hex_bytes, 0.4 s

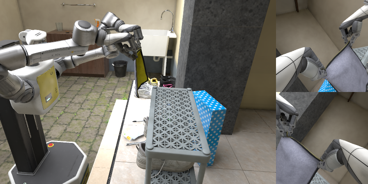R -12 247 848, 57 82 8, 81 -57 10, 0, tips 17 42 135, 18 55 136, 7 48 68, -11 47 60. L 9 247 1028, 47 83 -32, -68 56 46, 0, tips 17 -41 135, 18 -55 135, 7 -48 68, -11 -46 60. Camera 972, 1 45 90, 100 -2 0

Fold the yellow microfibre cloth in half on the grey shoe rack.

48F9868238088107D6FE98008008008008008008008008008008008009B94DA9417FE7C27B5FFF800800800800800800800800800800800800
